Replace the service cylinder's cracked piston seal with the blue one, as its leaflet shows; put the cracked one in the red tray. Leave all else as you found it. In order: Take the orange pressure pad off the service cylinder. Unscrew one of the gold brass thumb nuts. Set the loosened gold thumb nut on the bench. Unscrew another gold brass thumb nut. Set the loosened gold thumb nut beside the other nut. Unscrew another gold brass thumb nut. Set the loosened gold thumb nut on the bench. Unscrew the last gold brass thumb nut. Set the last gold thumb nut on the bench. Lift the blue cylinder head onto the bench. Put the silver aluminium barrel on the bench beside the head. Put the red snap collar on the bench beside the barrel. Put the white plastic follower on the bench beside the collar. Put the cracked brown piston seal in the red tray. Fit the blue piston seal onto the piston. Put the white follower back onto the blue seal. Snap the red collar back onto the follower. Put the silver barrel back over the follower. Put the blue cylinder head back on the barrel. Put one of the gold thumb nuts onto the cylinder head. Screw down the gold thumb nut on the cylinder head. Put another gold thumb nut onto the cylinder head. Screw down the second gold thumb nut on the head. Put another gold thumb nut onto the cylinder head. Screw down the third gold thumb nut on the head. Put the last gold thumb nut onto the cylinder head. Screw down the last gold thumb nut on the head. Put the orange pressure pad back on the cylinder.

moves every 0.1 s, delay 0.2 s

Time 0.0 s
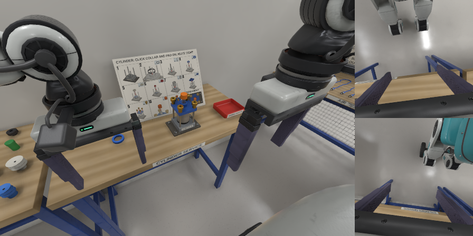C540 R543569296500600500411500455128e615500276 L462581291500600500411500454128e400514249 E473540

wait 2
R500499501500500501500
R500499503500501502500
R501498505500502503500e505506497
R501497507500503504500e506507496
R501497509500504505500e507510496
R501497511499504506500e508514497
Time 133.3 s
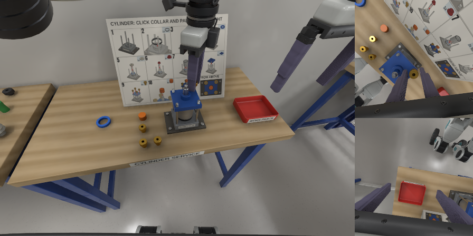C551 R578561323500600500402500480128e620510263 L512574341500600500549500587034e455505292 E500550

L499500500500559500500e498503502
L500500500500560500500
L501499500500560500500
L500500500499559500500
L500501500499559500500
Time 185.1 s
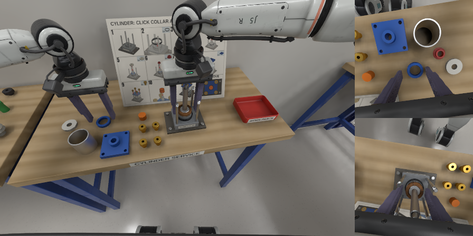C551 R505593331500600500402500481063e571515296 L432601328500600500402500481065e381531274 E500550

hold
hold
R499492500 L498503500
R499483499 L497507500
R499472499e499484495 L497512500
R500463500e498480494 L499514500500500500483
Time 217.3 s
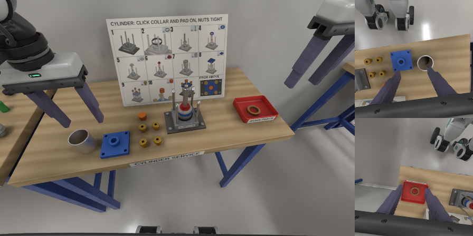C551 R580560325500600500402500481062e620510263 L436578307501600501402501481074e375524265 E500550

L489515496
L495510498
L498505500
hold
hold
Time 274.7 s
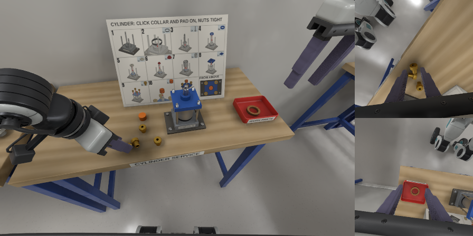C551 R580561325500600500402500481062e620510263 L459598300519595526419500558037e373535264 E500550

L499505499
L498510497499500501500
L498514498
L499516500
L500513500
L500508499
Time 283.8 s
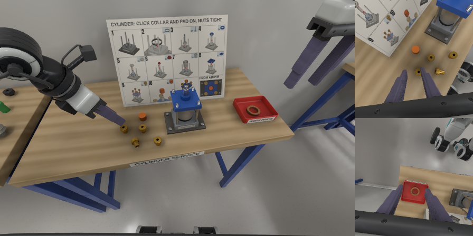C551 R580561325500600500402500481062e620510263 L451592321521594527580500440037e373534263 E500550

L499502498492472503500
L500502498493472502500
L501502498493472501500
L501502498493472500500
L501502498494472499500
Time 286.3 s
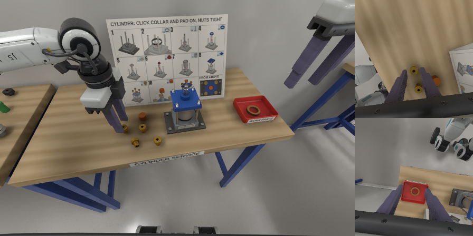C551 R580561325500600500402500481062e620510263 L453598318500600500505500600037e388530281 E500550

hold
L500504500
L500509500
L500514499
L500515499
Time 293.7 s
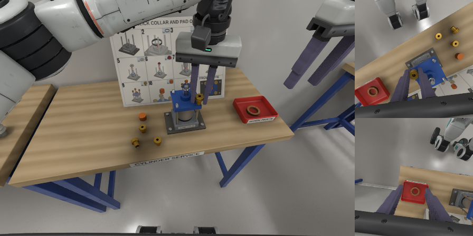C551 R580561325500600500402500481062e620510263 L515576324500600500404500529023e446523299 E500550

L499502500500536500500
hold
hold
hold
hold
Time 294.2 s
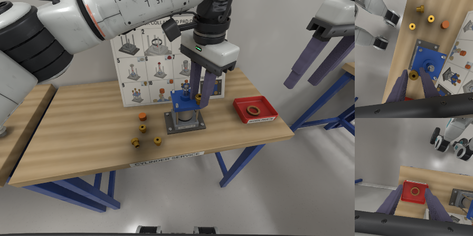C551 R580561325500600500402500481062e620510263 L514576324500600500442500581033e446524299 E500550

L501497501500476500500
L501495501500451500500
L501496500500441500500
L500499499500440500500
L500500500500441500500
L500500500500441500500
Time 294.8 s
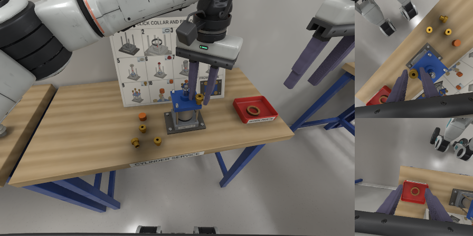C551 R580561325500600500402500481062e620510263 L515575325500600500407500536033e446523299 E500550

L500500500500440500500
L500500500500440500500
L500500500500440500500
L500500500500441500500
L500500500500441500500
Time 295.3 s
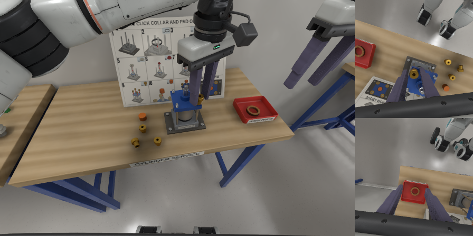C551 R580561325500600500402500481062e620510263 L515575324500600500427500431033e446521298 E500550

L500500500500440500500
L500500500500440500500
L500500500500440500500
L500500500500441500500
L500500500500441500500
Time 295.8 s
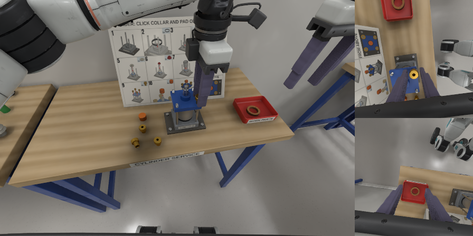C551 R580561325500600500402500481062e620510263 L515575324500600500530500405033e446519298 E500550

L500500500500440500500
L500500500500440500500
L500500500500441500500
L500500500500441500500
L500500500500440501500
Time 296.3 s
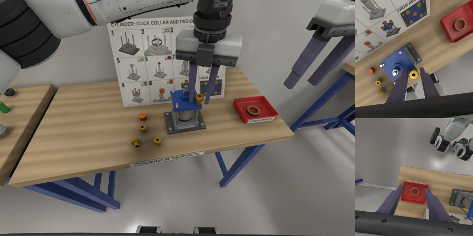C551 R580561325500600500402500481062e620510263 L515575324500600499599500486033e445517297 E500550

L500500500500444501467
L500500500500465500500
hold
hold
L500500500500500500500
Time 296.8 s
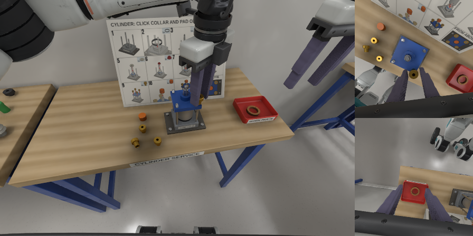C551 R580561325500600500402500481062e620510263 L515575324500600500568500574033e445514297 E500550

hold
L500500500500504500500
L500500500500525500500
L500500500500547500500
L500500500500558500500
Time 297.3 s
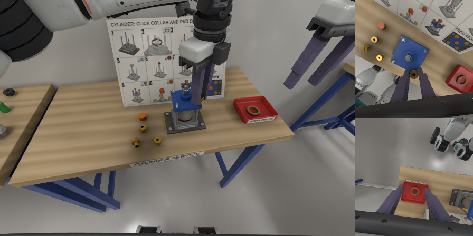C551 R580561325500600500402500481062e620510263 L515575324500600500572500570024e445514297 E500550

L500500500500560500500
L500500500500560500500
L500500500500559500500
L500500500500559500500
L500500500500560499500
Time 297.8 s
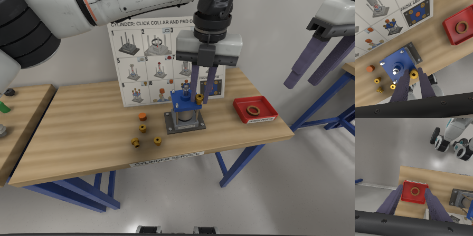C551 R580561325500600500402500481062e620510263 L515575324500600500595500469024e445517298 E500550

L500500500500560499500
L500500500500560500500
L500500500500559500500
L500500500500559500500
L500500500500560500500
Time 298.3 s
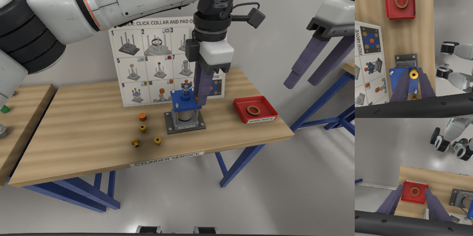C551 R580561325500600500402500481062e620510263 L515575324500600500514500401024e446520298 E500550

L500500500500560500500
L500500500500560500500
L500500500500560500500
L500500500500559500500
L500500500500559500500
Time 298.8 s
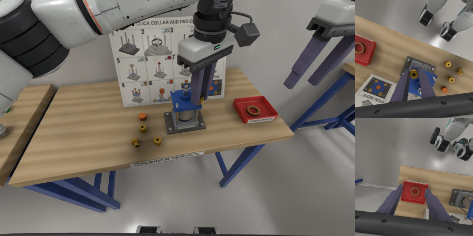C551 R580561325500600500402500481062e620510263 L515575324500600500417500444024e446522299 E500550

L500500500500560500500
L500500500500560500500
L500500500500560500500
L500500500500556500510
L500500500500535500509
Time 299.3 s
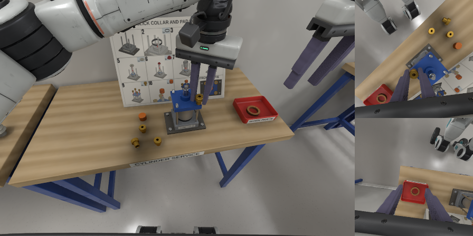C551 R580561325500600500402500481062e620510263 L515575324500600500414500551024e446523299 E500550

hold
hold
L500500500500500500500
hold
hold
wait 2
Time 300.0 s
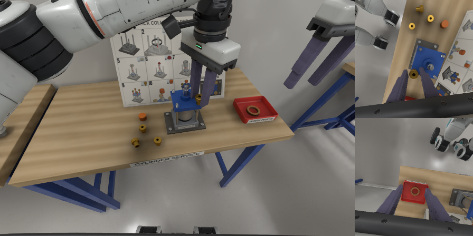C551 R580561325500600500402500481062e620510263 L515575324500600500442500582033e446524299 E500550

L500500500500475500500
L500500500500450500500
L500500500500441500500
L500500500500440500500
L500500500499440500500
L500500500499440500500
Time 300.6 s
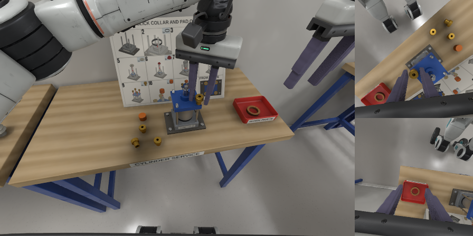C551 R580561325500600500402500481062e620510263 L515575324500600500403500525033e446523299 E500550

L500500500500441500500
L500500500500441500500
L500500500500440500500
L500500500500440500500
L500500500500441500500
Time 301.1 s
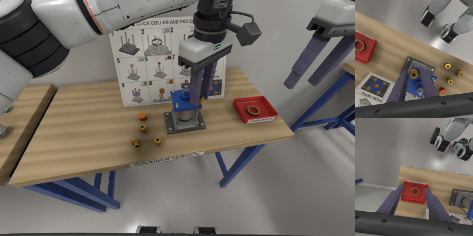C551 R580561325500600500402500481062e620510263 L515575324500600500435500424033e446522299 E500550

L500500501500441500500
L500500501500440500500
L500500500500440500500
L500500500500440500500
L500499500500440500500
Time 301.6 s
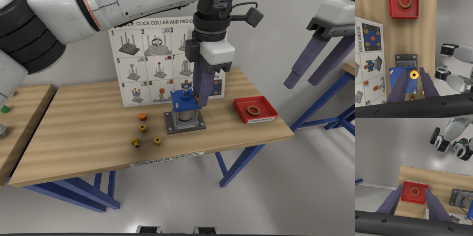C551 R580561325500600500402500481062e620510263 L515575325500600500541500409033e446520298 E500550

L500499500500441500500
L500500500500441501500
L500501500500440501500
L500500500500440500500
L500500500500441500500
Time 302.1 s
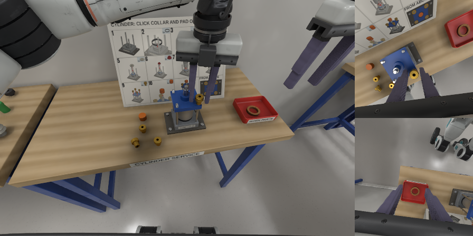C551 R580561325500600500402500481062e620510263 L515575325500600500600500497033e446517298 E500550

L500500500500445500467
L500500499500465500500
hold
hold
L500500500500504500500
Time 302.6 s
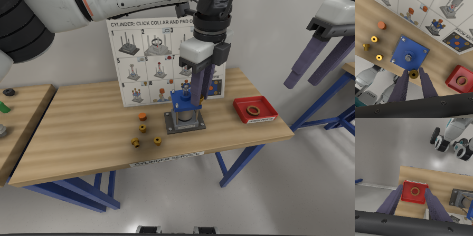C551 R580561325500600500402500481062e620510263 L515575324500600500567500574024e445515297 E500550

L500500500500525500500
L500500500500547500500
L500500500500558500500
L500500500500560500500
L500500500500560500500
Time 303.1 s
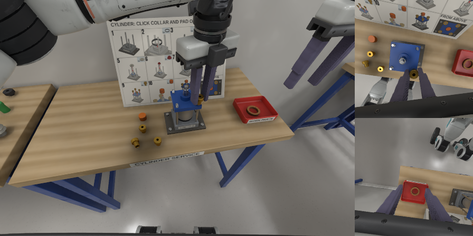C551 R580561325500600500402500481062e620510263 L515575324500600500593500536024e445516297 E500550

L500500500500559500500
L500500500500559500500
L500500500500560500500
L500500500500560500500
L500500500500560500500
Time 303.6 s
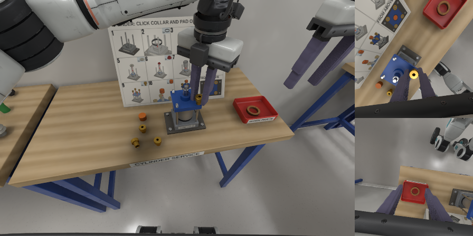C551 R580561325500600500402500481062e620510263 L515575324500600500573500432024e446519298 E500550

L500500500500559500500
L500500500500559500500
L500500500499560500500
L500500500499560500500
L500500500500560500500
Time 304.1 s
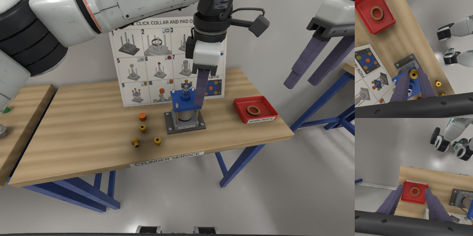C551 R580561325500600500402500481062e620510263 L515575324500600500470500405024e446521298 E500550

L500500500500560500500
L500500500499559500500
L500500500499559500500
L500500500500560500500
L500500500500560500500
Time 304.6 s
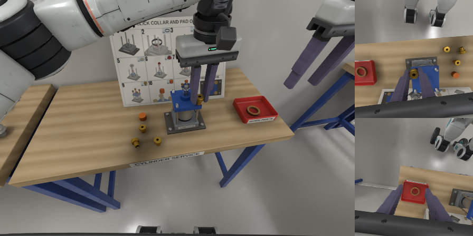C551 R580561325500600500402500481062e620510263 L515575324500600500403500475024e446523299 E500550

L500500500500560500500
L500500500500556500510
L500500500500535500509
hold
hold
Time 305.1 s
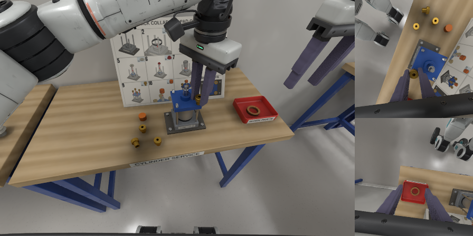C551 R580561325500600500402500481062e620510263 L515575324500600500439500579024e446524299 E500550

hold
hold
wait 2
L500500500500475500500
L500500500500451500500
L500499500500442500500
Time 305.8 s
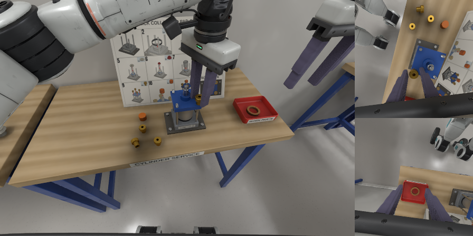C551 R580561325500600500402500481062e620510263 L515575324500600500438500579033e446524299 E500550

L500499500500440500500
L500500500500440500500
L500501500500440500500
L500500500500440500500
L500500500500441500500
